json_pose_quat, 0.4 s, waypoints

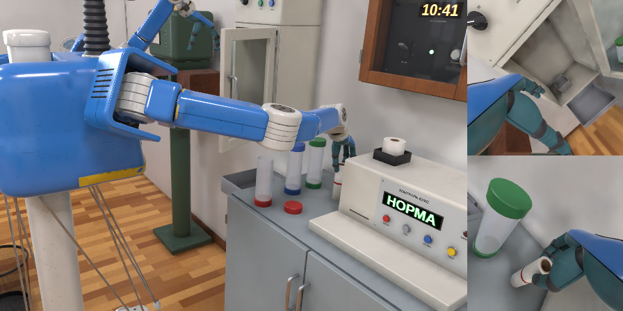R 763 -218 917, 0 0 -100, 98 19 0, 28, tips 15 26 124, 21 69 125, 4 69 125. L 520 324 1259, 0 0 -100, -100 0 0, 96, tips 15 12 123, 21 -106 124, 4 -106 125. Base. Camera -177 -1089 1399, 48 80 -35, 86 -50 3
{"right": {"position": [0.763, -0.218, 0.917], "rotation": [0.002, 0.636, 0.771, 0.000], "gripper": 0.028, "thumb": [0.015, 0.026, 0.124], "index": [0.021, 0.069, 0.125], "middle": [0.004, 0.069, 0.125]}, "left": {"position": [0.520, 0.324, 1.259], "rotation": [0.001, 0.707, -0.707, 0.000], "gripper": 0.096, "thumb": [0.015, 0.012, 0.123], "index": [0.021, -0.106, 0.124], "middle": [0.004, -0.106, 0.125]}, "base": [0.000, 0.000, 0.000]}

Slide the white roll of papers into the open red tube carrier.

{"right": {"position": [0.751, -0.214, 0.971], "rotation": [0.002, 0.621, 0.784, -0.001], "gripper": 0.013, "thumb": [0.016, 0.041, 0.120], "index": [0.020, 0.057, 0.122], "middle": [0.004, 0.063, 0.124]}, "base": [0.000, 0.000, 0.001]}
